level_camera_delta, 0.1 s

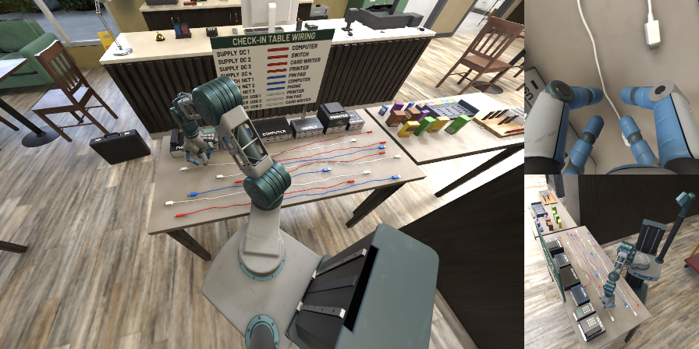R -297 657 572, -1 100 0, -79 -1 -61, 38, tips 0 -28 158, 29 0 158, 0 28 157, -29 0 158. Base. Head -54 54. Camera 720, 0 81 59, 100 0 0

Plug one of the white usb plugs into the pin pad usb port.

R456500493500475500501t500500500i500500500m500500500r499500499 B500500500
